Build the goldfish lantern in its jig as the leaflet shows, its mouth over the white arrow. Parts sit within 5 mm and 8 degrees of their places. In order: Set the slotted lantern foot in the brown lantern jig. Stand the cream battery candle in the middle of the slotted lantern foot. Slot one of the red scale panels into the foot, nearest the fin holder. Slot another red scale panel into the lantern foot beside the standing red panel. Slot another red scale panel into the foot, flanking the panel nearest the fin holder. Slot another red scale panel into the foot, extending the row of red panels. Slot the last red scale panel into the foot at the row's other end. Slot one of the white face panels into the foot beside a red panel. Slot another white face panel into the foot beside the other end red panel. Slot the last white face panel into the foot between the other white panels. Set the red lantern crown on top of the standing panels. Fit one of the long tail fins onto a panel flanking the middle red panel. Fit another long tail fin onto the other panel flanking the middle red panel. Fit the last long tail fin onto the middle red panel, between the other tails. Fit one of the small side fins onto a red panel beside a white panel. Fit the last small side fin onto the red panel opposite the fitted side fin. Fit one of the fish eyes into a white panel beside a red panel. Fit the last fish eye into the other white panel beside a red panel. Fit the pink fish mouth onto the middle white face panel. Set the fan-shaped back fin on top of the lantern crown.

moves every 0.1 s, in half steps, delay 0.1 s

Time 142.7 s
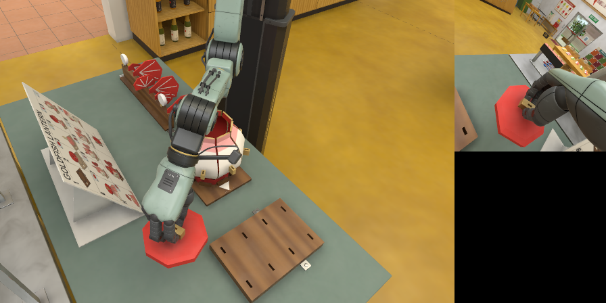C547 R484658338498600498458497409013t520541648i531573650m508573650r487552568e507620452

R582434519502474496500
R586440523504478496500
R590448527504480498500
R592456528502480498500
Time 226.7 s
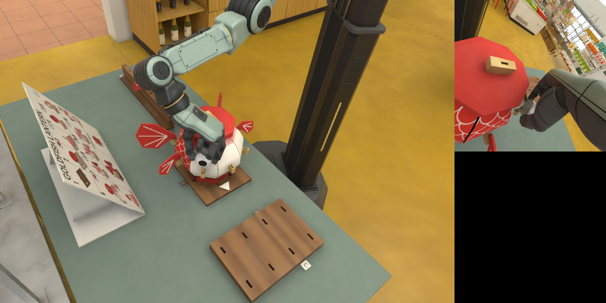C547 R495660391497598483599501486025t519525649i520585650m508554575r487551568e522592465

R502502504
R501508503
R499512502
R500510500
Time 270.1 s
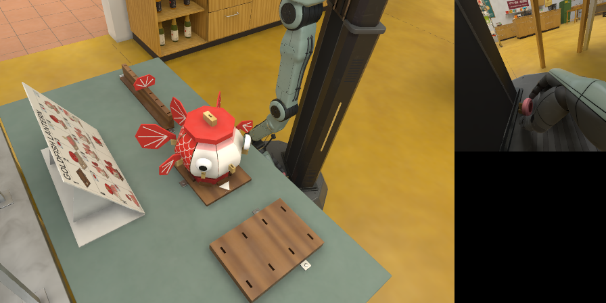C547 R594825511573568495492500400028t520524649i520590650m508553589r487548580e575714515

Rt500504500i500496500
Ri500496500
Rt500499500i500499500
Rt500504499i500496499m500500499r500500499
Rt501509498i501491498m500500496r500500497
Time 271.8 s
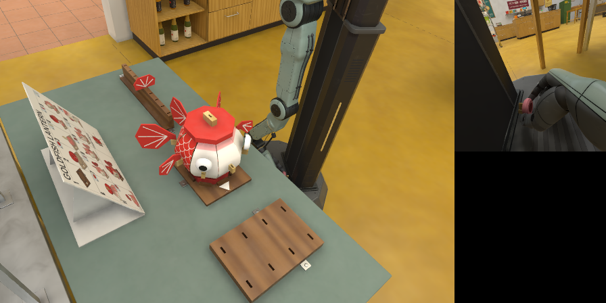C547 R594822511573568494492500400023t520528649i520585650m508554576r487551568e575709514

R500454500e503460495
R500446500e510456487
R501450498e507456492
R501456498e501458498
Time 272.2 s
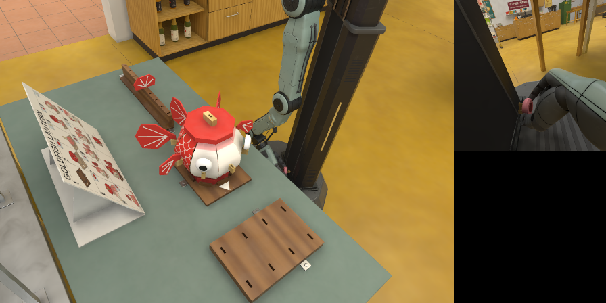C547 R594812511573568494492500400023t520528649i520585650m508554576r487551568e576702513

R500458500e499460502
R500458500e500460500
R500460500e498460503
R500460500e498460503
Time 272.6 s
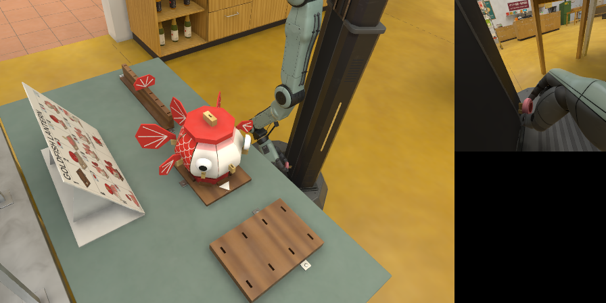C547 R594801511573568494492500400023t520528649i520585650m508554576r487551568e577690512

R500458500e500460500
R500458500e499460502
R500458500e499458502
R500456500e500458500
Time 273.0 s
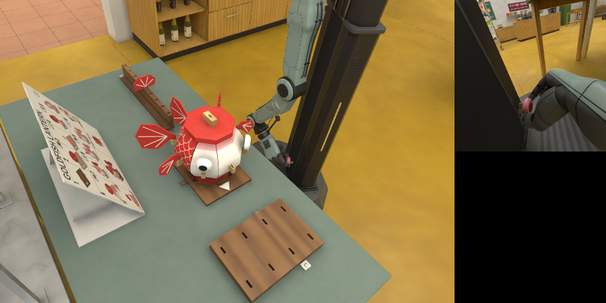C547 R594792511573568494492500400023t520528649i520585650m508554576r487551568e577681512

R500460500e498458503
R500460500e498460503
R500458500e500460500
R501458498e500460500
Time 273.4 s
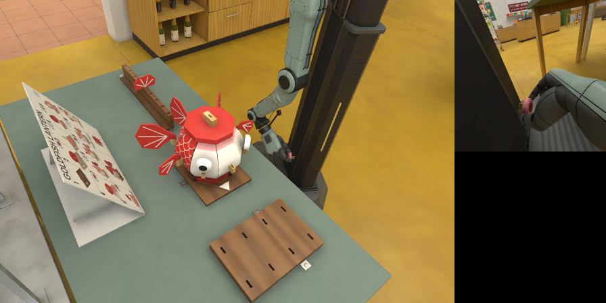C547 R594783511573568494492500400023t520528649i520585650m508554576r487551568e577672512

R500460500e499460502
R500460500e498460503
R500456500e500458500
R500458500e499458502
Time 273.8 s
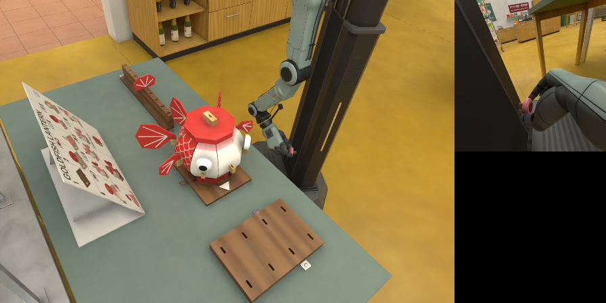C547 R594775511573568494492500400023t520528649i520585650m508554576r487551568e576665512

R502460501e498460503
R500458500e499460502
R500460500e498458503
R500466500e490460513
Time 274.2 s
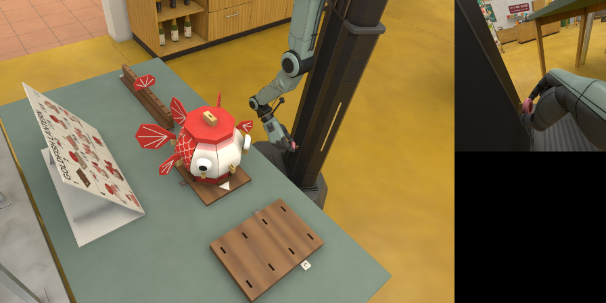C547 R594764511573568494492500400023t520528649i520585650m508554576r487551568e576653513

R500476500e488466516
R500484500e493480508
Re500494500
R500498500
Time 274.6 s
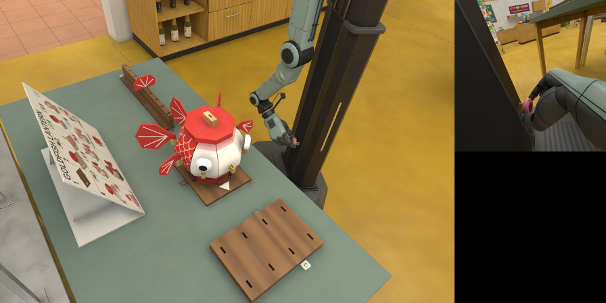C547 R594760511573568494492500400023t520528649i520585650m508554576r487551568e574648515

hold
hold
R490492508503494495500t500511498r500501500
R481486517507488492500
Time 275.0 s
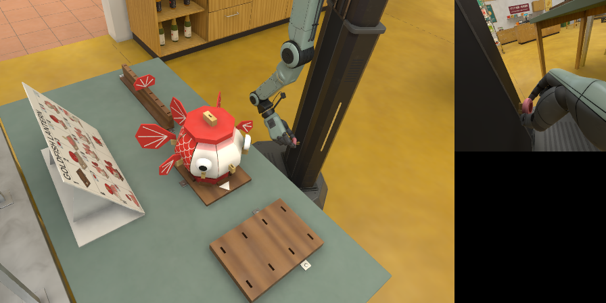C547 R594760511573568495493500400023t520528649i520585650m508554576r487551568e575648515

R479486516509484493500
R482488510509482493500
R483488509509480493500
R484488507508480495500
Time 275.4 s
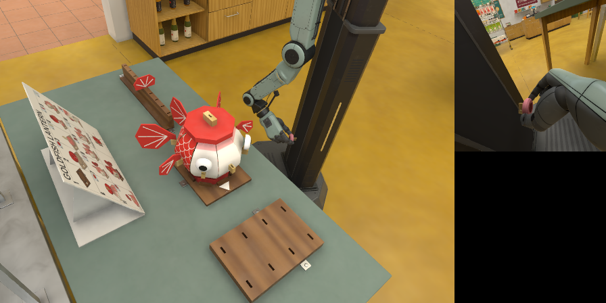C547 R590757515577564508505507400023t519528648i520585650m508554576r487552568e576648516

R488490505506480497500
R489490503508480498500
R491490499508478498500
R492492498508478498500
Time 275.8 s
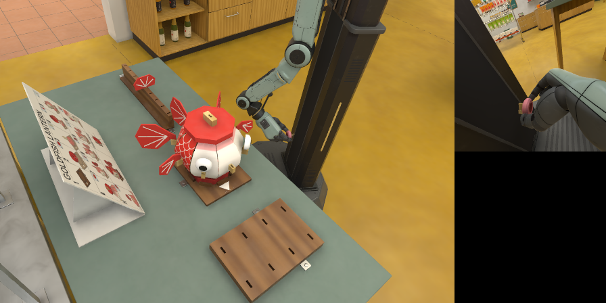C547 R587754517575560527523514404023t519528648i520585650m508554576r487552568e579648518

R494492499505478499500
R494492499505478499500
R497492498507476500500
R498492496508476502500
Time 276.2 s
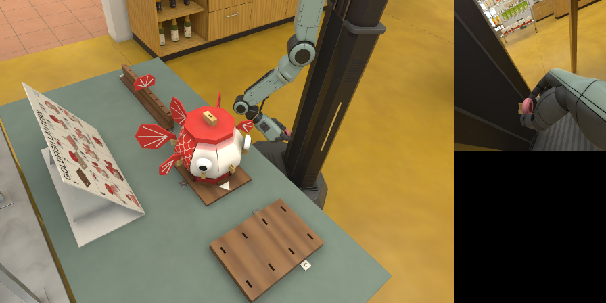C547 R585752517571558541539518410023t519528648i520585650m508554576r487552568e579648520

R499492495506476501500
R500492496506476501500
R499492495508476502500
R501490494507476504500
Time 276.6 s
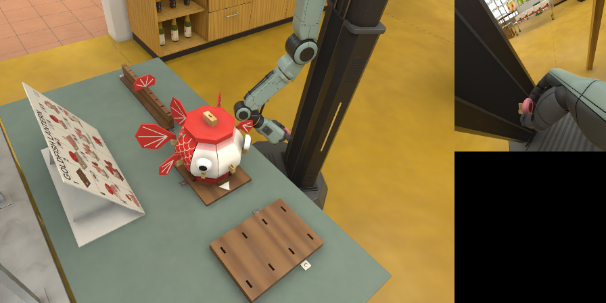C547 R584750517558555560557525422023t519528648i520585650m508554576r487552568e580648524

R502490492505476503500
R504490493505478503500
R502490489506478506500
R503490488506478506500
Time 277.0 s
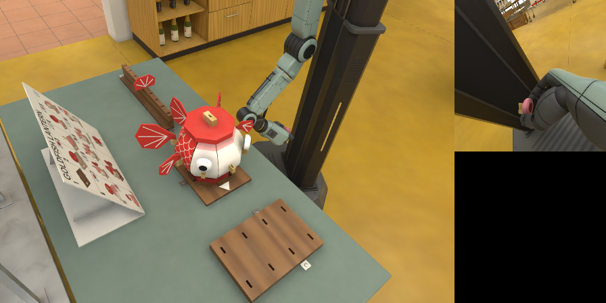C547 R584748516545554571569530434023t519528648i520585650m508554576r487552568e579648527

R504490486506478506500
R506486482505478508500
R506484478504478509500
R508482475504480509500
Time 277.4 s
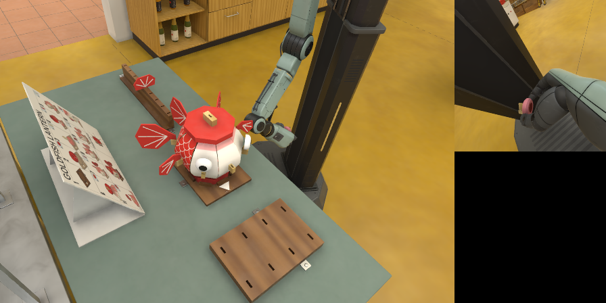C547 R584746513528552581578537449023t519528648i520585650m508554576r487552568e577648530

R510480467503482511500
R511478462502482513500
R511472453501484514500
R516466442499488518500
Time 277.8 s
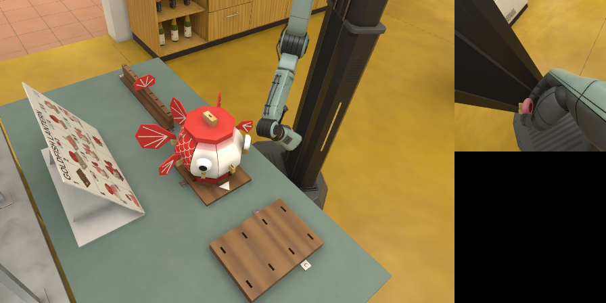C547 R586742506509552585581546464023t519528648i520585650m508554576r487552568e574648530

R519462432498490520500
R521456422497492521500
R521454410495496525500
R515452407492502525500
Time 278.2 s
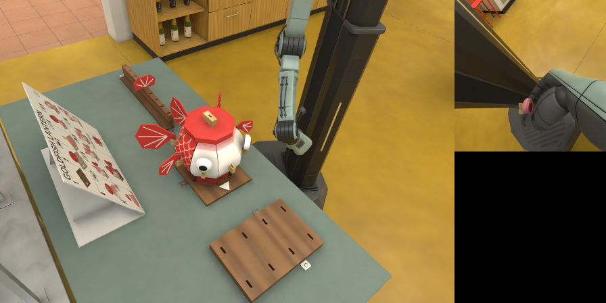C547 R590732489491553584575559470023t519528648i520585650m508554576r487552568e570648523

R513452408490504524500
R508452407488506525500
R504452407488508525500
R499452407488512525500
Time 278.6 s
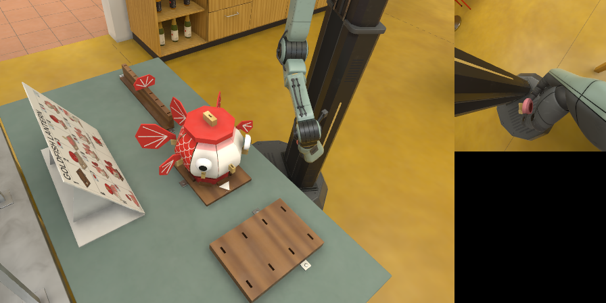C547 R592723471483557580563569464023t519528648i520585650m508554576r487552568e571648516

R498452406486512524500
R494452408485512526500
R490450411485514526500
R486448410483518525500
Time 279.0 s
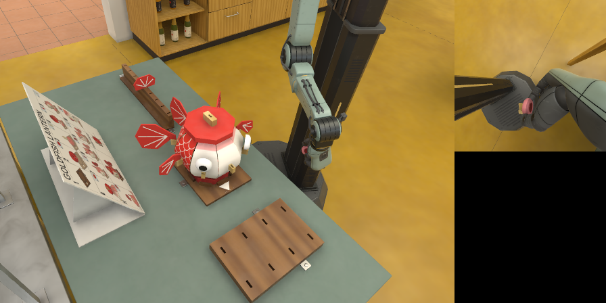C547 R591712450479562576544575451023t519528648i520585650m508554576r487552568e573647504

R484450409482518527500
R478452411482520527500
R476452411481522528500
R468452412478522529500
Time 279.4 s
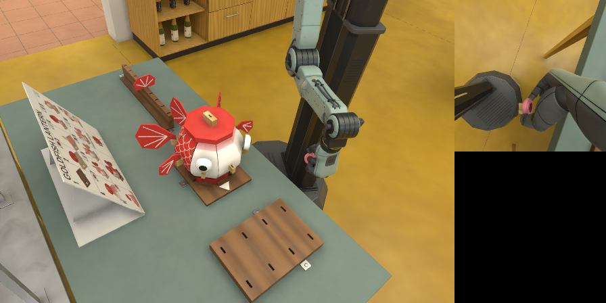C547 R586700427477568570518574435023t519528648i520585650m508554576r487552568e576643488

R465456414478524529500
R459458416477526531500
R455462415476524532500
R449466417475524534500
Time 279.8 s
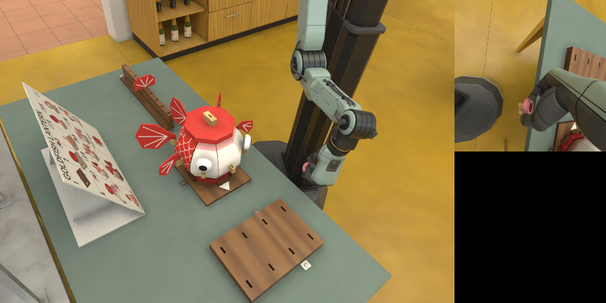C547 R578690407474573563488562423023t519528648i520585650m508554576r487552568e578638477

R445470419475524534500
R442476422474522536500
R436484423472518539500
R433492425471512541500
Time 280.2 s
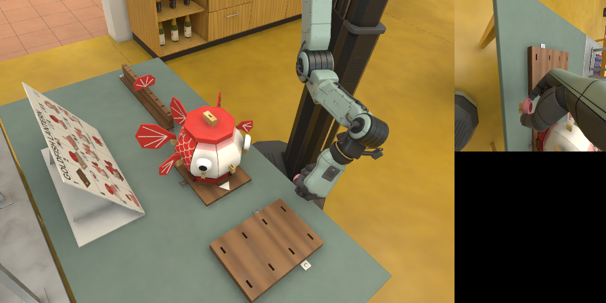C547 R567685391467576556462544418023t519528648i520585650m508554576r487552568e579634469

R434500431471504541500
R443510439475498539500t502511498
R455518450479494532500
R473522470487492522500
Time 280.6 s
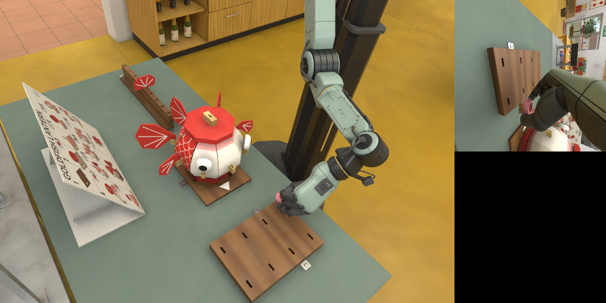C547 R552684375448574544448514416023t519528648i520585650m508554576r487552568e580629462

R488524488494494510500
R497518498
R497508501
R499504502499498502500
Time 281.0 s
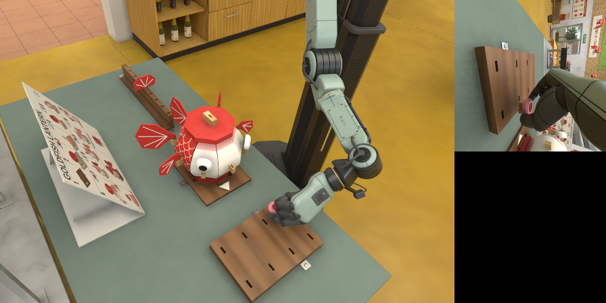C547 R548688371440571538450504413023t520528649i520585650m508554576r487552568e581628460

hold
hold
hold
hold
hold
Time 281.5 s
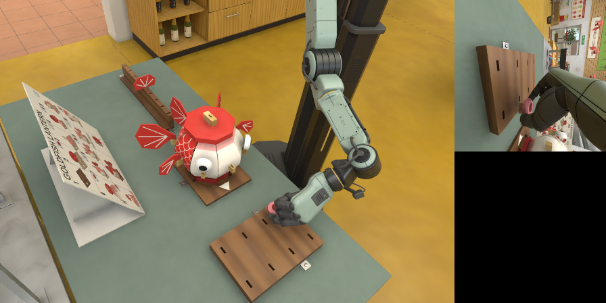C547 R548688371439570537451503413023t520528649i520585650m508554576r487552568e581628461

R499500502
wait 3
R499506502501498498500
R501514503501494498500
R501516503501492498500
R500516500501492498500
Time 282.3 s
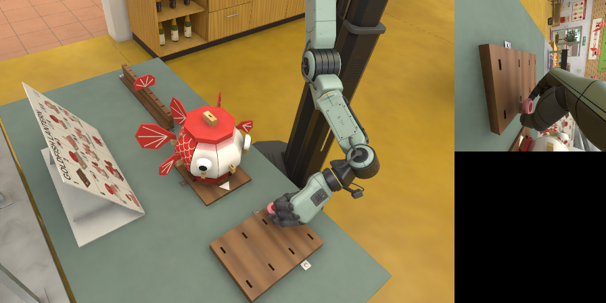C547 R548690371439570536453504412023t520528649i520585650m508554576r487552568e580629462

R500510500500494500500
hold
hold
R500502500
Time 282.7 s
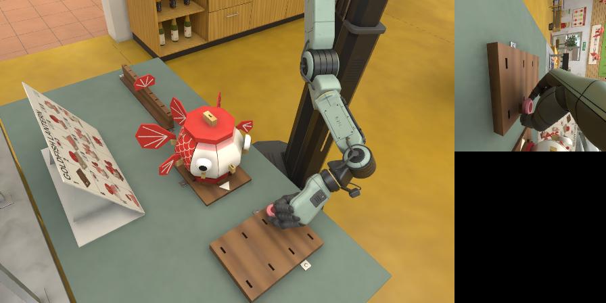C547 R548692371438570534456504410023t520528649i520585650m508554576r487552568e580630463

hold
hold
Rt500508499i501492499
Rt500503500i500497500
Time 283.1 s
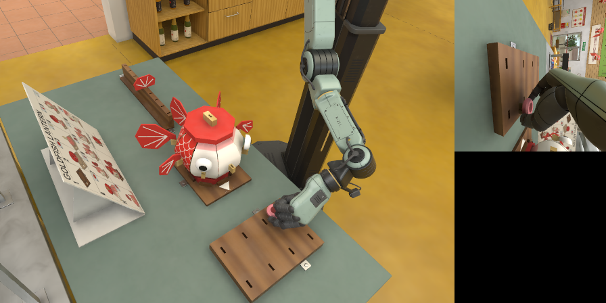C547 R548692371438570534456504410023t519528649i520585650m508554576r487552568e580630463

R500500500t500499500i500501500
hold
Rt501499500
Rt501499500i500501500
Rt500497500i500503500
